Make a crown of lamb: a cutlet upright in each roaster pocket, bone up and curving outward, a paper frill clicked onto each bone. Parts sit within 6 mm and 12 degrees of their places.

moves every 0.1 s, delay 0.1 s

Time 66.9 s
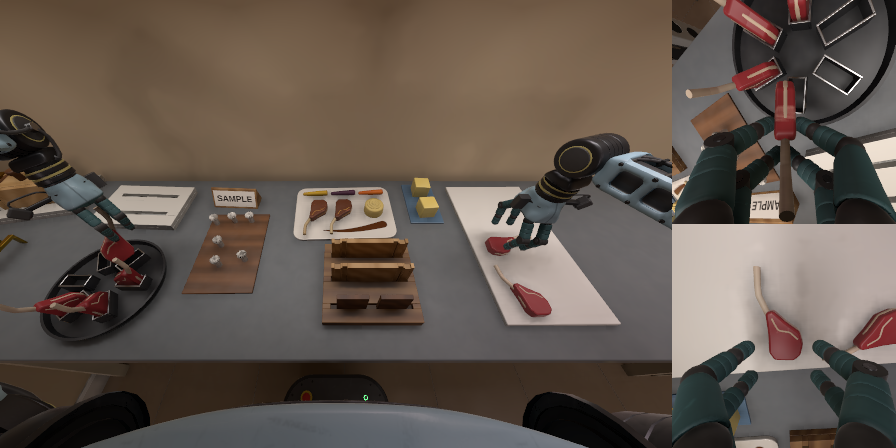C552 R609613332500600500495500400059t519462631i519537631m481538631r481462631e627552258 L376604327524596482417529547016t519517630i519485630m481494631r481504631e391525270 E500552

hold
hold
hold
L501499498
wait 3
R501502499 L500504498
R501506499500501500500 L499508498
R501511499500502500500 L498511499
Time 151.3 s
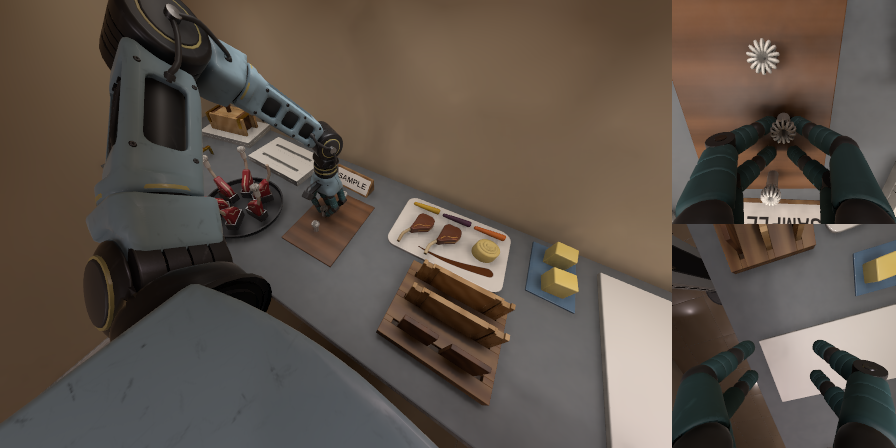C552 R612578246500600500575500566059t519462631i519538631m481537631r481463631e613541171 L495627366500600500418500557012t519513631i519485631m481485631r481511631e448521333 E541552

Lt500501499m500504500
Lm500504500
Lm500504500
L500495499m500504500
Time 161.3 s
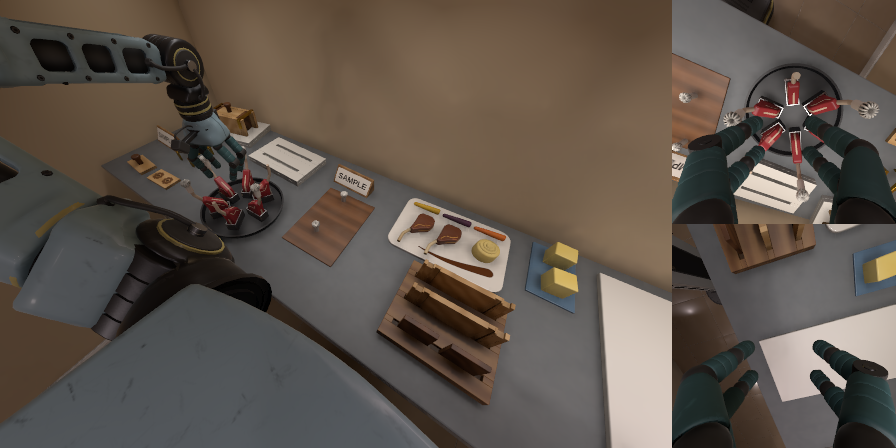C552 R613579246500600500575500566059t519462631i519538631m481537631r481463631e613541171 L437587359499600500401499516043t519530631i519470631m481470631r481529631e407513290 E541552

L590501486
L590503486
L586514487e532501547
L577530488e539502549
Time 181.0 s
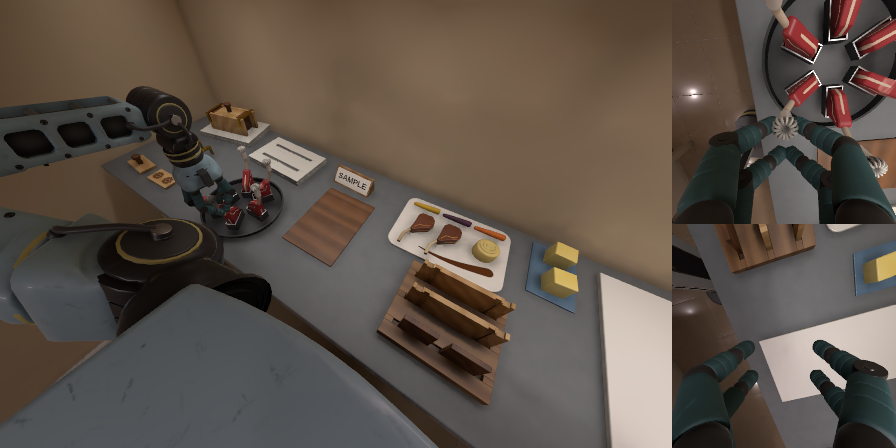C552 R613578246500600500575500566059t519462631i519538631m481537631r481463631e613541171 L431600341500600500563500577010t519514631i519488631m481496631r481508631e396530274 E541552

Lt500496499i500508497m500508496r500492497
L499499500t500495498i500509496m500509495r500490496
L499495500t500494498i500510496m500511495r500489496
L499491500t500493497i500511495m500512493r500487494
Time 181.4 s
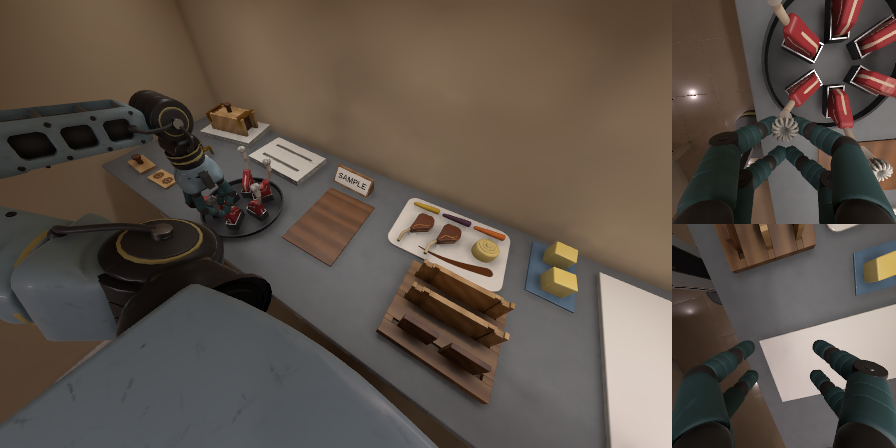C552 R613578246500600500575500566059t519462631i519538631m481537631r481463631e613541172 L431600341500600500563500577009t519514630i519488631m481496631r481508631e396530275 E541552

L500489500t500494498i500510496m500511495r500489495
L500490499t500497499i500505498m500506497r500494497
hold
hold
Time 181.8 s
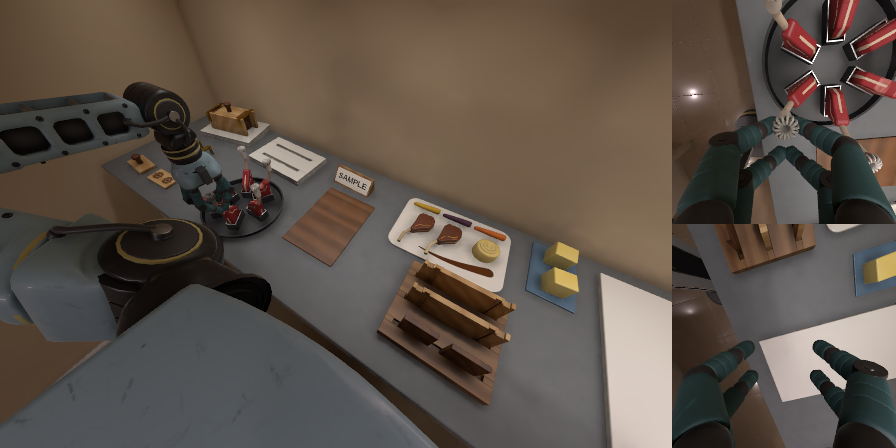C552 R613578246500600500575500566059t519462631i519538631m481537631r481463631e613541171 L431597341500600500563500577009t519514630i519488631m481496631r481508631e396530274 E541552

hold
hold
L500505499e499504501
L500509499
L500509499
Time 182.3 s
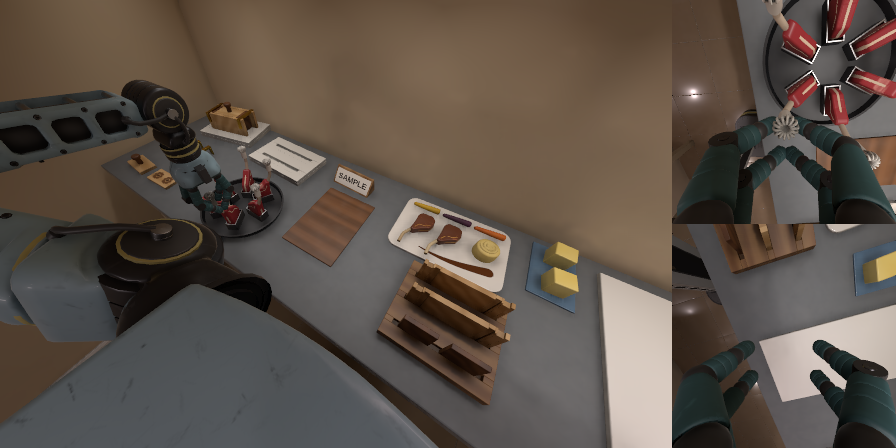C552 R613578246500600500575500566059t519462631i519538631m481537631r481463631e613541171 L431597341500600500563500577010t519514631i519488631m481496631r481508631e396530274 E541552

hold
hold
Lt500496499i500506498m500507497r500493497
Lt500495498i500508497m500509496r500491496
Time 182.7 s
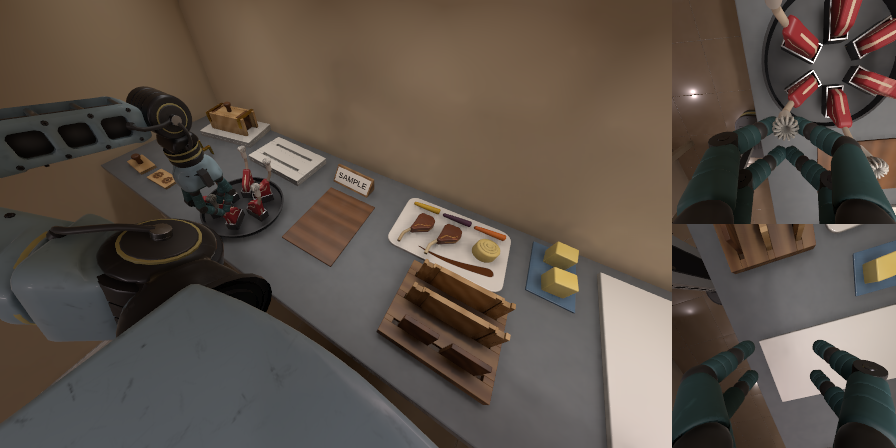C552 R613578246500600500575500566059t519462631i519538631m481537631r481463631e613541171 L431599341500600500563500577010t519514631i519488631m481496631r481508631e396531274 E541552

Lt500494498i500509497m500510495r500490496
Lt500493497i500511496m500512494r500488495
Lt500492497i500512495m500513493r500487494
L499500500i500513494m500514492r500486493
Lt500492497
Lm500514493
Li500513495
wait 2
L500501500t500496499i500507498m500507497r500493497
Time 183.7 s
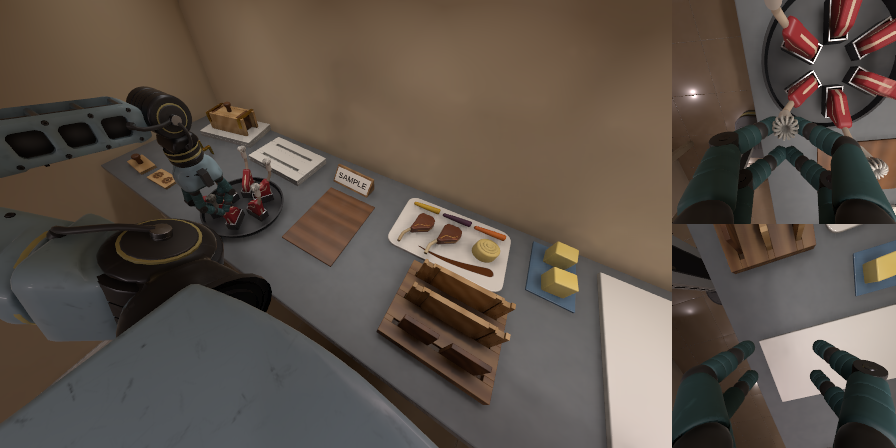C552 R613578246500600500575500566059t519462631i519538631m481537631r481463631e613541171 L431599341500600500563500577008t519513630i519489631m481497631r481508631e396531274 E541552

Lt500501500i500500499m500500499r500499500
Lt500502500i500498500m500498500r500502500
L499500499t500504500i500496500m500496500r500504500
Lt500511500i500490500m500485500r500513500
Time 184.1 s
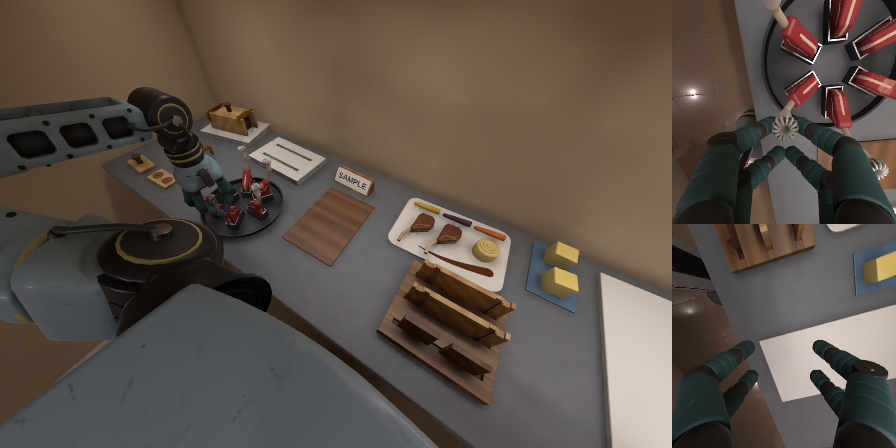C552 R613578246500600500575500566059t519462631i519538631m481537631r481463631e613541171 L431600341500600500563500577013t519515630i519487631m481494631r481509631e396531275 E541552

Lt500517500i500483500m500477500r500519500
Lt500510500i500487500
Lr500510500
hold
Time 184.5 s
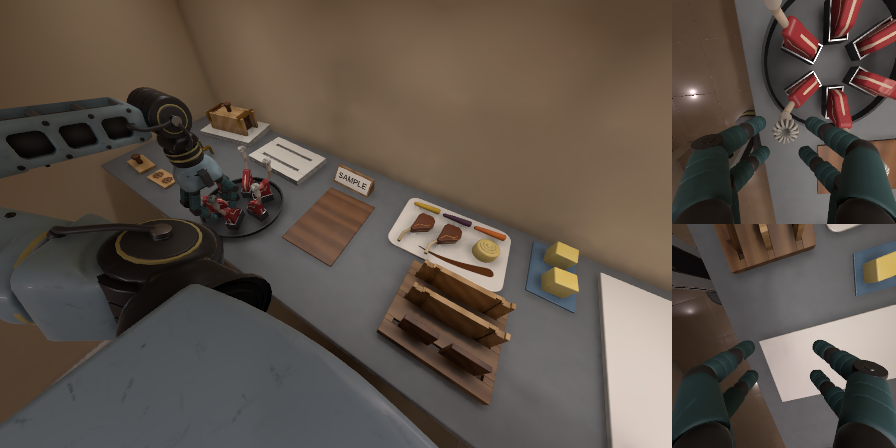C552 R613578246500600500575500566059t519462631i519538631m481537631r481463631e613541171 L431600341500600500563500577041t519530631i519472631m481474631r481526631e396531275 E541552

Lr500502500
L500495499m500499500
L500486499
L499475499
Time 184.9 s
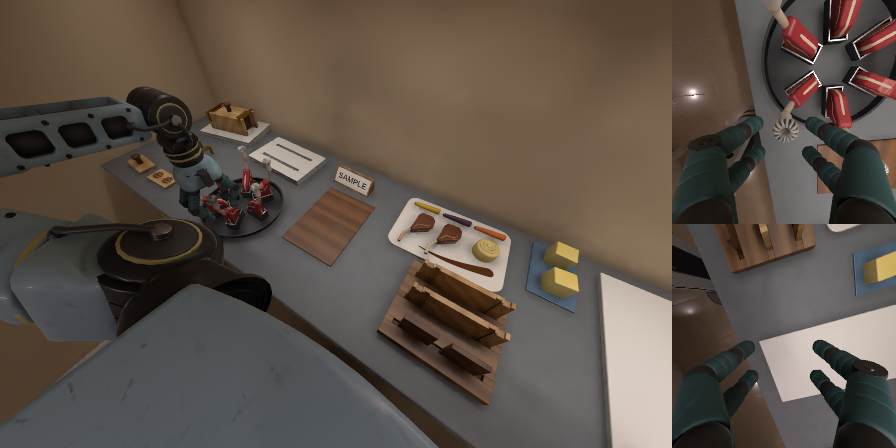C552 R613578246500600500575500566059t519462631i519538631m481537631r481463631e613541171 L431599341500600500563500577042t519529631i519471631m481471631r481529631e396531274 E541552

L499465499
L492464501
L480470503e499503494
L461476507e495514493
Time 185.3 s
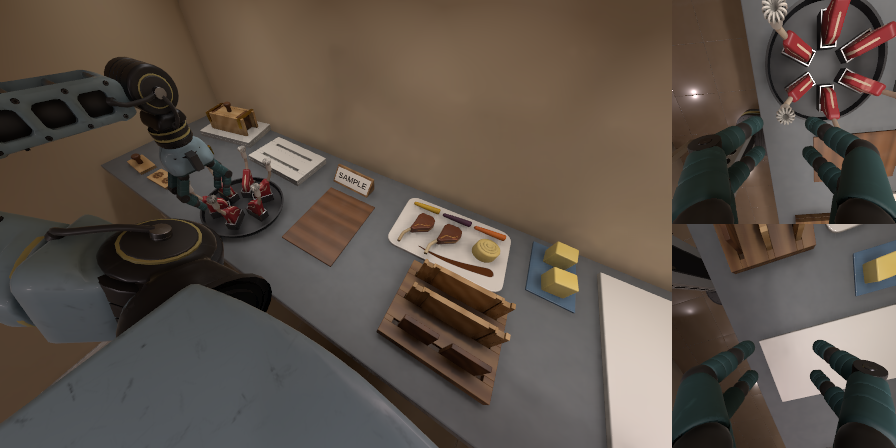C552 R613578246500600500575500566059t519462631i519538631m481537631r481463631e613541171 L429588341500600500563500577042t519529631i519471631m481471631r481529631e396530273 E541552

L442478511e495515494
L429478513e497510497
L425478514e499503501
L434481511
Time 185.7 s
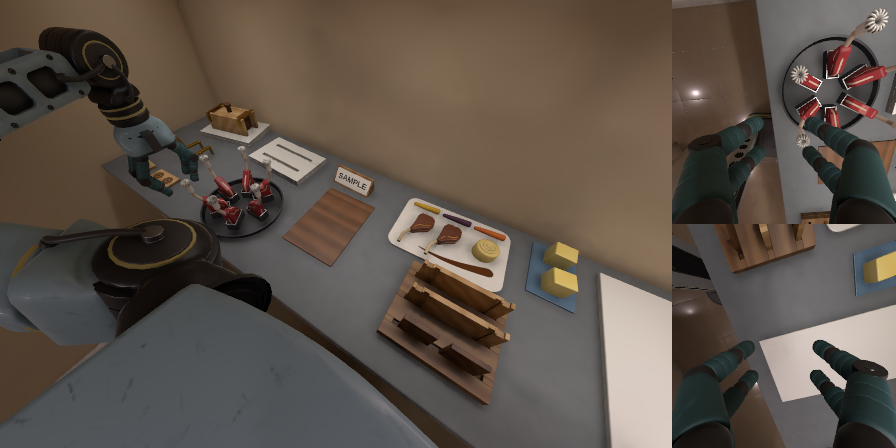C552 R613578246500600500575500566059t519462631i519538631m481537631r481463631e613541171 L411581345501600500563499577042t519529631i519471631m481471631r481529631e395534271 E541552

L450485508
L468491505
L484495502
hold
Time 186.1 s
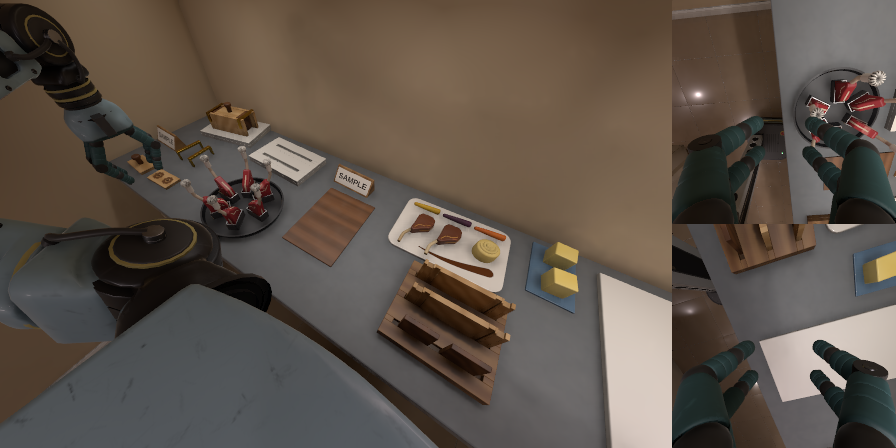C552 R613578246500600500575500566059t519462631i519538631m481537631r481463631e613541171 L395576348502600500563499577042t519529631i519471631m481471631r481529631e395534272 E541552

hold
hold
hold
hold
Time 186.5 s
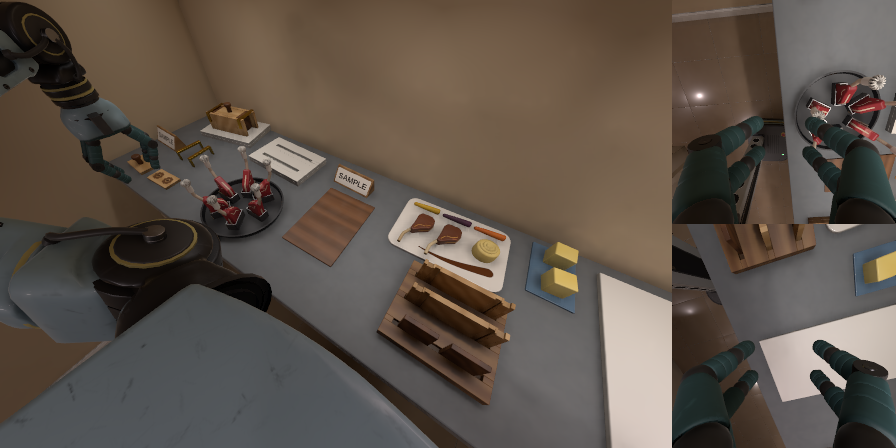C552 R613578246500600500575500566059t519462631i519538631m481537631r481463631e613541171 L394576348501600500563500577042t519529631i519471631m481471631r481529631e395533273 E541552

hold
hold
hold
hold
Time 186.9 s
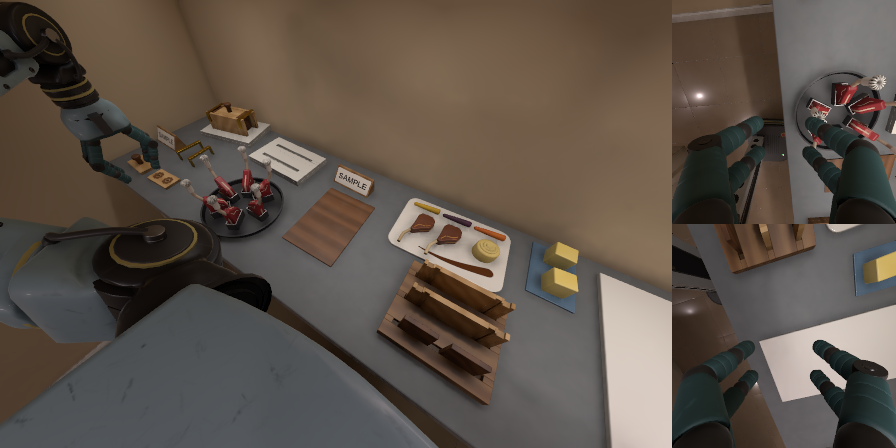C552 R613578246500600500575500566059t519462631i519538631m481537631r481463631e613541171 L394576348500600500563500577042t519529631i519471631m481471631r481529631e395533273 E541552

hold
hold
hold
hold
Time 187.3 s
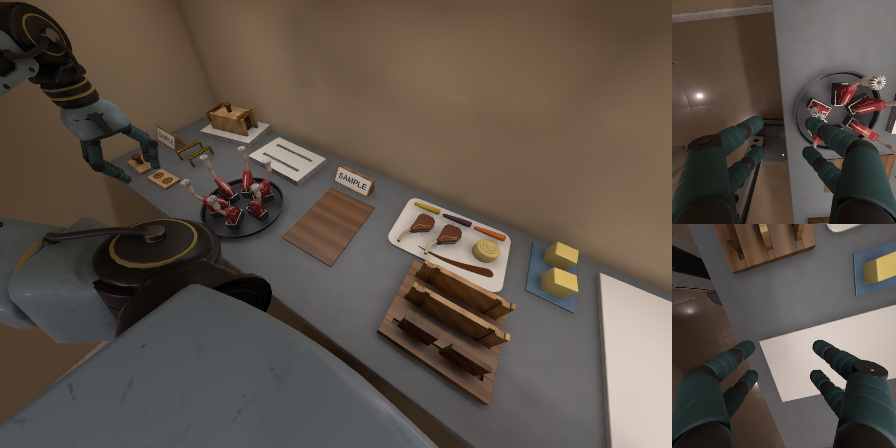C552 R613578246500600500575500566059t519462631i519538631m481537631r481463631e613541171 L394576348500600500563500577042t519529631i519471631m481471631r481529631e395533273 E541552

done
